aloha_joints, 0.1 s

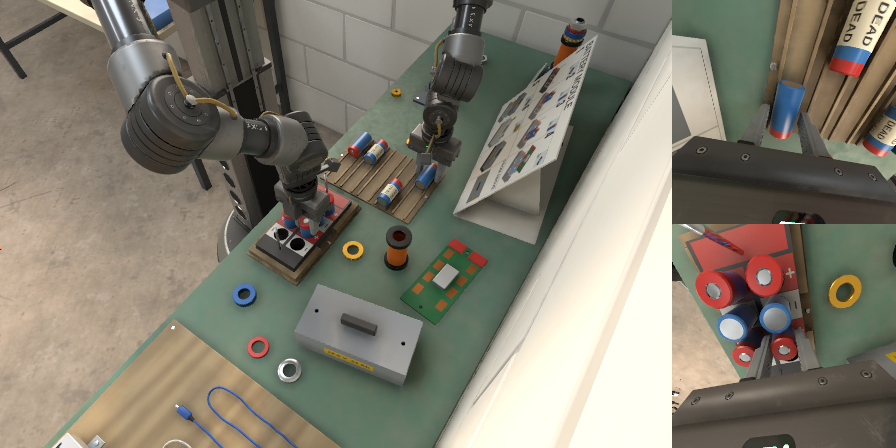R joints 70 21 -123 97 -52 -23 63, 401 -184 865, 0 0 -100, 98 18 0, 31. L joints 65 13 -116 70 -53 -13 69, 481 147 828, 0 0 -100, -98 -17 0, 41. Torso joints 944. Base. Camera 894 -529 1708, -43 38 -82, 70 71 -4
[1.128, 0.219, -2.023, 1.221, -0.918, -0.227, 1.200, 0.37, 1.222, 0.375, -2.147, 1.694, -0.899, -0.403, 1.097, 0.28, 0.944, 0.000, 0.000, 0.000]

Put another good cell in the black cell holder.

[1.129, 0.220, -2.023, 1.219, -0.917, -0.225, 1.197, 0.01, 1.221, 0.376, -2.146, 1.694, -0.894, -0.402, 1.093, 0.00, 0.944, 0.000, 0.000, 0.000]
